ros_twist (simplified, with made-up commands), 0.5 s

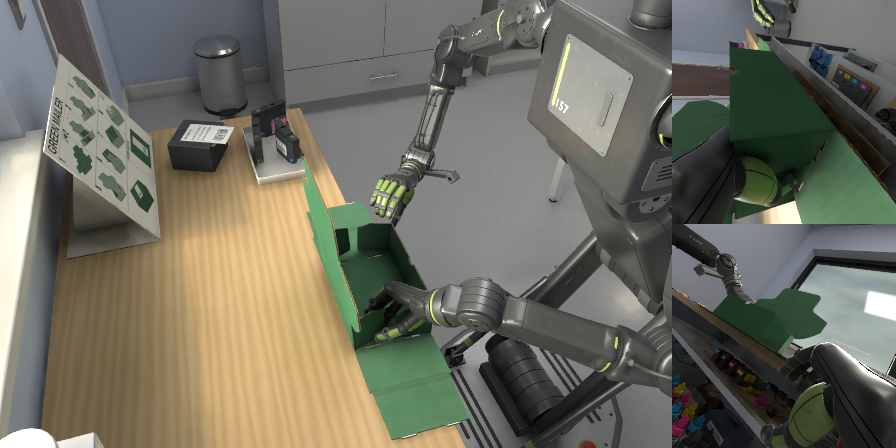R 309 -271 750, 58 58 -57, 41 40 82, 64, tips 15 7 124, 21 86 125, 4 86 125, -11 74 120, -27 89 109. L 473 85 821, 68 -3 -73, 4 100 -1, 0, tips 16 -39 124, 21 -54 126, 4 -51 124, -13 -48 121, -27 -48 109. Base. Camera 723 672 1641, -21 -72 -66, -96 29 -1

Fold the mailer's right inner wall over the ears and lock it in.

right_twist: {linear: {x: -0.001, y: 0.008, z: -0.016}, angular: {x: 0.00, y: -0.01, z: -0.07}}
right_gripper: {position: 0.064}
right_thumb: {thumb_x: 0.000, thumb_y: 0.000, thumb_z: 0.000}
right_index: {index_x: 0.000, index_y: 0.000, index_z: 0.000}
right_middle: {middle_x: 0.000, middle_y: 0.000, middle_z: 0.000}
right_ring: {ring_x: -0.004, ring_y: 0.024, ring_z: 0.001}
right_little: {little_x: 0.000, little_y: 0.000, little_z: 0.000}
left_twist: {linear: {x: 0.000, y: 0.000, z: 0.000}, angular: {x: 0.00, y: 0.00, z: 0.00}}
left_gripper: {position: 0.000}
left_thumb: {thumb_x: 0.000, thumb_y: 0.000, thumb_z: 0.000}
left_index: {index_x: 0.000, index_y: 0.000, index_z: 0.000}
left_middle: {middle_x: 0.000, middle_y: 0.000, middle_z: 0.000}
left_ring: {ring_x: 0.000, ring_y: 0.000, ring_z: 0.000}
left_little: {little_x: 0.000, little_y: 0.000, little_z: 0.000}
cmd_vel: {linear: {x: 0.000, y: 0.000}, angular: {z: 0.000}}
